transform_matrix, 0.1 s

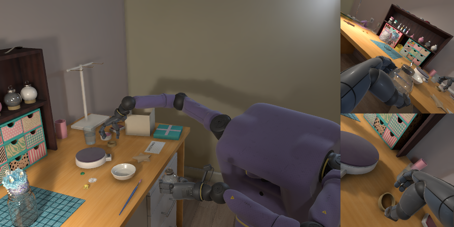R 506 -714 52, 0 0 -100, 68 -73 0, 52, tips 17 6 105, 26 74 106, 7 74 106. L 570 -193 70, -24 -93 -26, -97 25 0, 58, tips 17 -3 106, 26 -77 106, 7 -77 106. Camera 1178 470 682, -63 -69 -36, -74 67 0
right matrix: 0.731 0.682 -0.004 0.506 0.682 -0.731 -0.002 -0.714 -0.004 -0.001 -1.000 0.052; gripper: 0.052; thumb: 0.017 0.006 0.105; index: 0.026 0.074 0.106; middle: 0.007 0.074 0.106
left matrix: -0.063 -0.968 -0.244 0.570 -0.252 0.252 -0.934 -0.193 0.966 0.003 -0.260 0.070; gripper: 0.058; thumb: 0.017 -0.003 0.106; index: 0.026 -0.077 0.106; middle: 0.007 -0.077 0.106

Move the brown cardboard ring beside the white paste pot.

right matrix: 0.725 0.688 -0.004 0.506 0.688 -0.725 0.000 -0.710 -0.003 -0.002 -1.000 0.100
left matrix: -0.063 -0.968 -0.244 0.563 -0.252 0.252 -0.934 -0.220 0.966 0.002 -0.260 0.068; gripper: 0.043; thumb: 0.018 -0.012 0.106; index: 0.026 -0.071 0.107; middle: 0.007 -0.073 0.107
